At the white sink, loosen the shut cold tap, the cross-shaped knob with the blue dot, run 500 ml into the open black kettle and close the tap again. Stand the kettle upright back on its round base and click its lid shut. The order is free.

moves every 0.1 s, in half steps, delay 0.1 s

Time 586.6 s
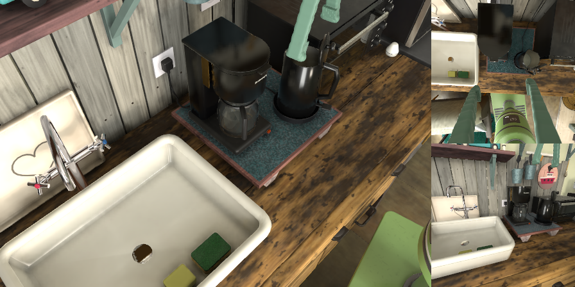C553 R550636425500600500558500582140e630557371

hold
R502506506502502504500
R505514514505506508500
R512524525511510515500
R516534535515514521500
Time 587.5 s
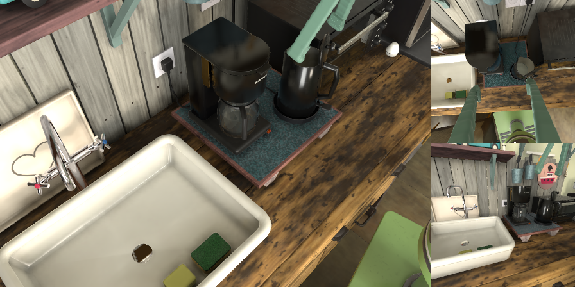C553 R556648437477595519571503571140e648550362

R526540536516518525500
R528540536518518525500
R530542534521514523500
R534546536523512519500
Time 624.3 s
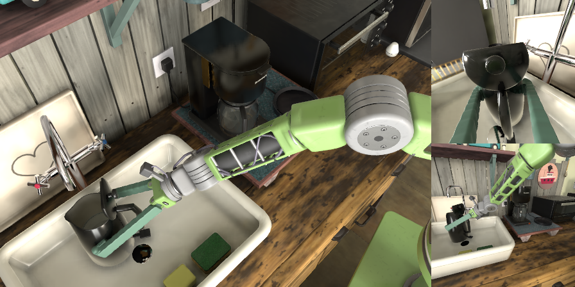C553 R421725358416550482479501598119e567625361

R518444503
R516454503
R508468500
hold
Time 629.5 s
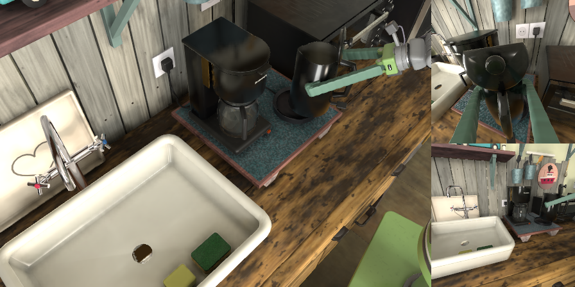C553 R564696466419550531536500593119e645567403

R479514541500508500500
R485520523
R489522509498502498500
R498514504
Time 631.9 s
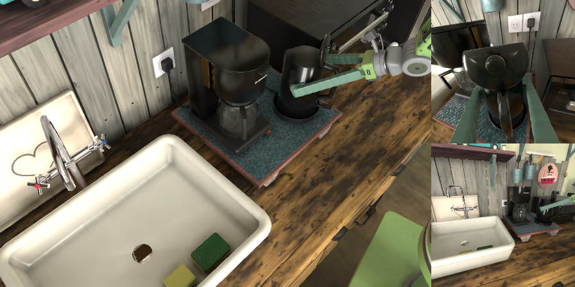C553 R559708473421550534540500592119e639576412

hold
hold
hold
R502494498
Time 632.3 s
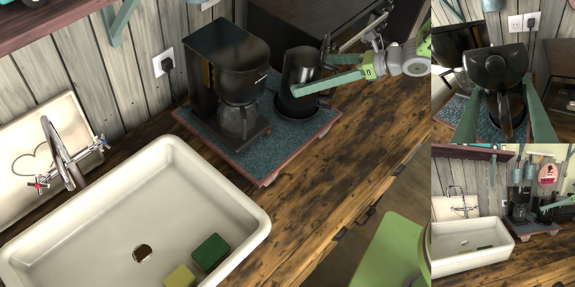C553 R559708472420550534539500592119e639576412

hold
hold
hold
R500498500500500500521
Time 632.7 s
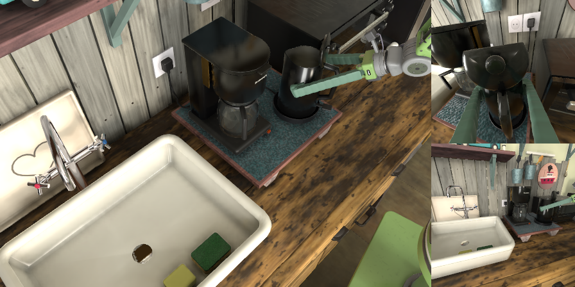C553 R559708472420550534539500592119e639576412

hold
hold
hold
hold
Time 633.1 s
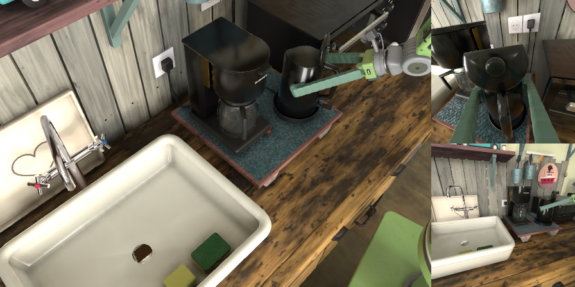C553 R559707473420550534539500592133e639576412

R502504498
hold
hold
hold
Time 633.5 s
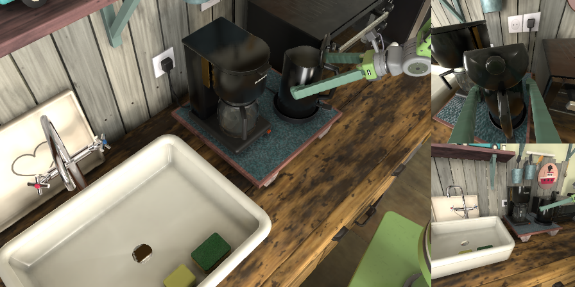C553 R559708472420550534539500592140e639576412

hold
hold
hold
R500502502
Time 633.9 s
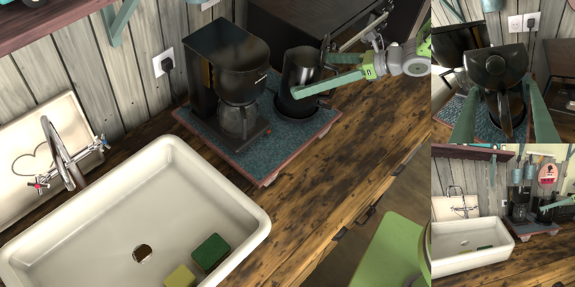C553 R559708472420550534539500592140e639576412

hold
hold
R502498498
R514492493
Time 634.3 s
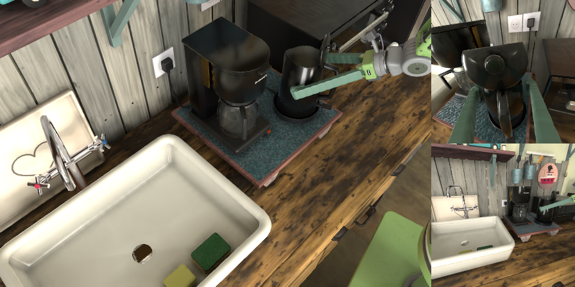C553 R560708472420550534539500592140e639576413

R531486486500500500460
R545476481500500500460
R552468477500500500460
R552466477
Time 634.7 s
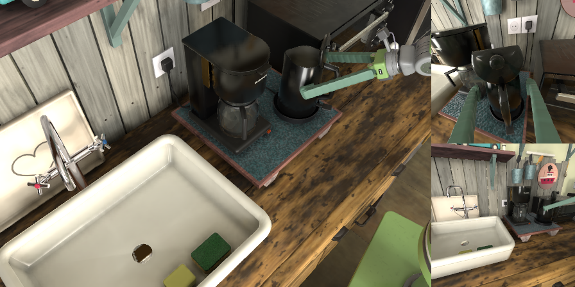C553 R569703469421550534540500592136e645571409

R547468479500500498460
R539472484500500498460
R531476486498500498460
R527478488498498498460
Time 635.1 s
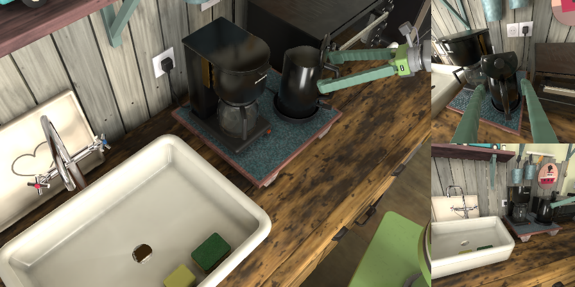C553 R578696464421551535540500592102e652564402

R525476490498498498460
R523474489498500496460
R523474489498500496460
R525474490498500496460
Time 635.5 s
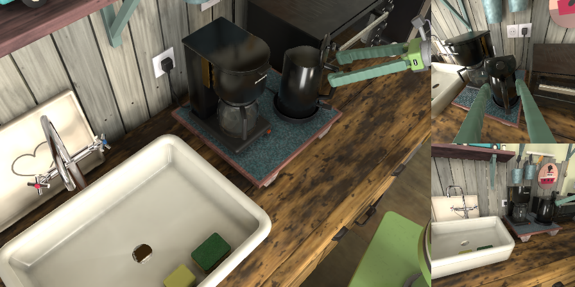C553 R583691462422553534540500592071e656559394

R525474491498500496460
R523474491498500496460
R523476489498500496460
R516472493498500496460
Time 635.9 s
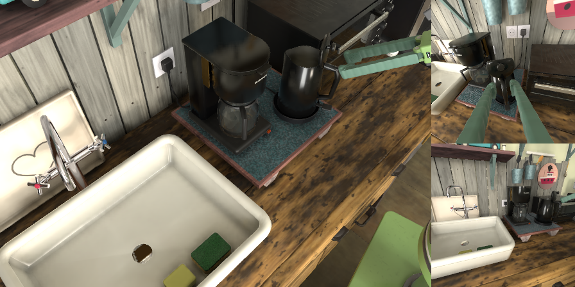C553 R588685460424556533540500592035e660555385

R508470497496500496465
R496472502496498494500
R486474507498498494500
R479478509498500496500
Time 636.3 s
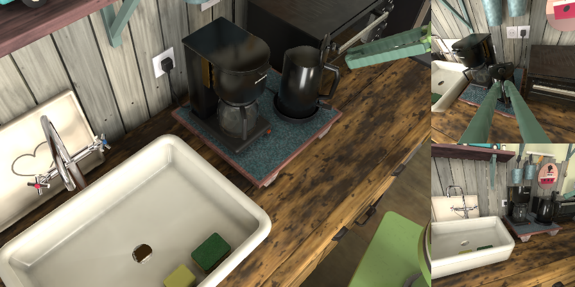C553 R588679460426560532539500592000e661552377

R475480509498500496500
R469482512
R463486516
R459488517500500500500
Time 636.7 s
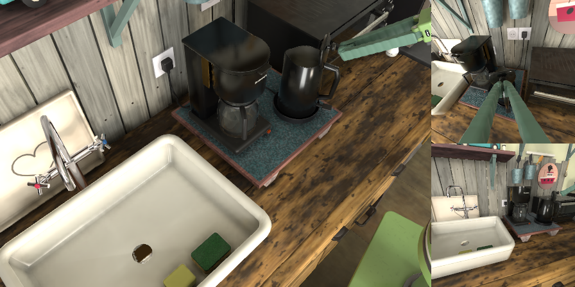C553 R581675463428562531539500592000e659552375

R459488517
R457492519
R457496519
R457502519
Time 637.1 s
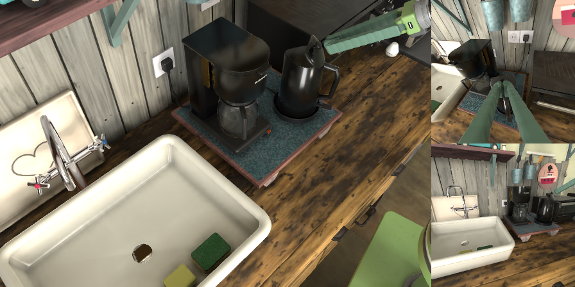C553 R572673467428562531539500592000e655553378

R459508517
R461512518
R463514516
R469514514
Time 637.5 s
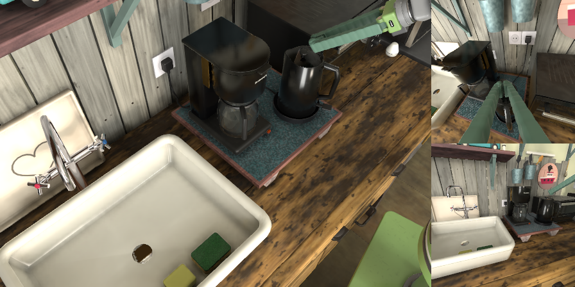C553 R563676471428562531539500592000e650555384

R475516510
R481518509
R486520505
R492518503
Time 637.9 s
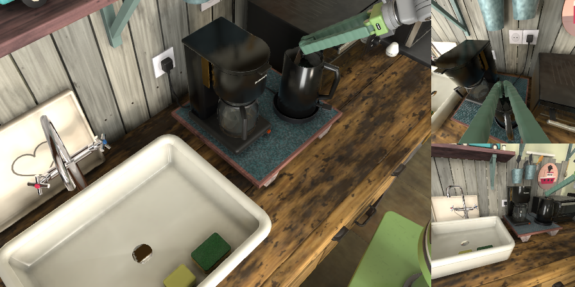C553 R558680473428562531539500592000e647558388

R500518500
R502524500
R504528498
hold
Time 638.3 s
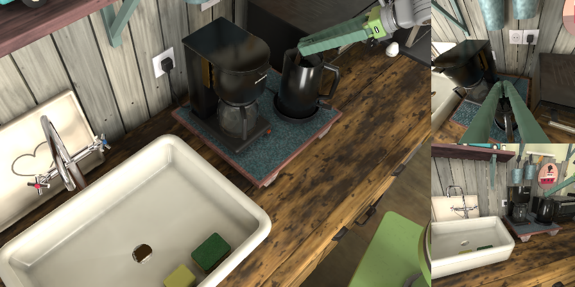C553 R558680473427560532539500592000e647559389

R504530498
hold
hold
R502512498
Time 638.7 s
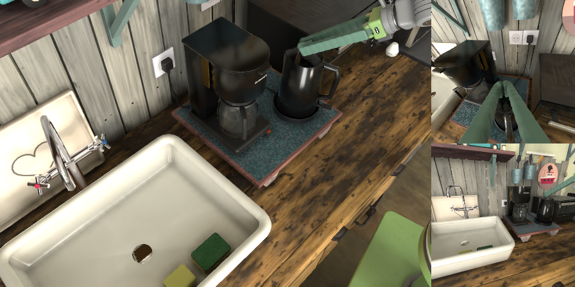C553 R558680473426560532539500592000e647559389

R504492498498500496540
R518472493498500496540
R535454486500500500540
R552454477500500500540
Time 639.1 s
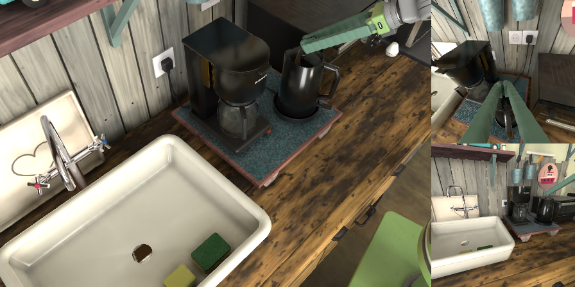C553 R562675471427561531540500592000e650555384

R560462474500500500540
R560468474500500500540
R556472475500500500540
R543480483498500498540
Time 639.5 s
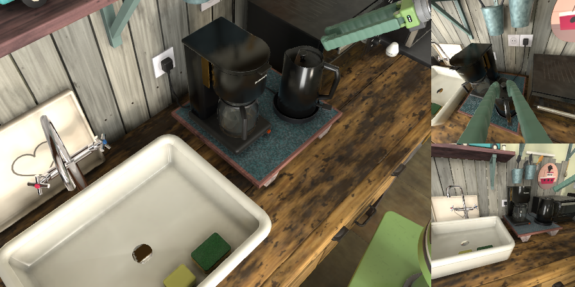C553 R575667466427561532540500592030e658551373

R529486488498498498540
R512494495
R504500498500500500500
hold
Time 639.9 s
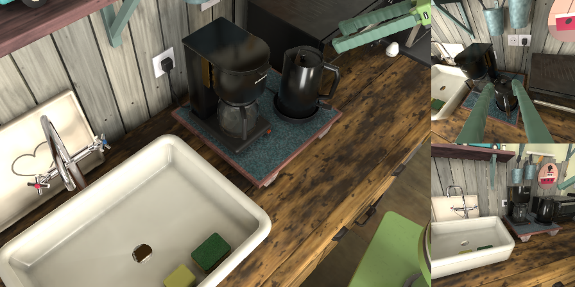C553 R579665464428562531540500592066e660550369

hold
hold
hold
hold
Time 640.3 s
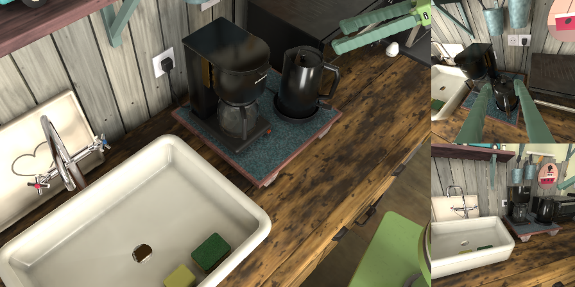C553 R579665464428561531540500592070e660550369

hold
hold
hold
hold
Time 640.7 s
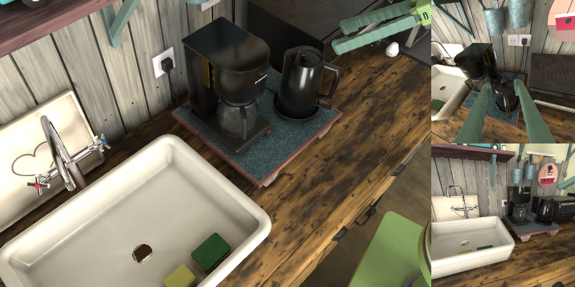C553 R579665464428562531540500592070e660550369

hold
hold
hold
hold
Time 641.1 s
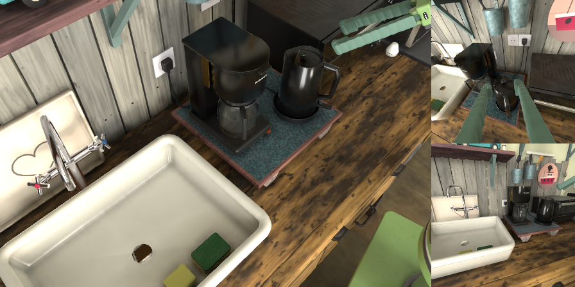C553 R579665464428562531540500592070e660550369

hold
hold
hold
hold
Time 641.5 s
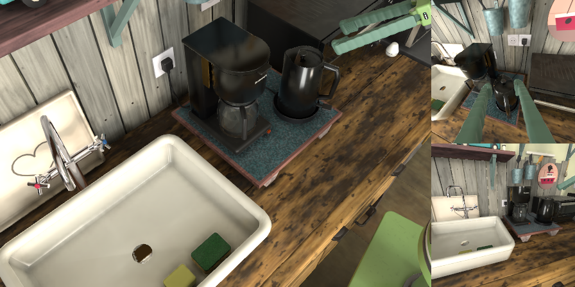C553 R579665464428562531540500592070e660550369

done
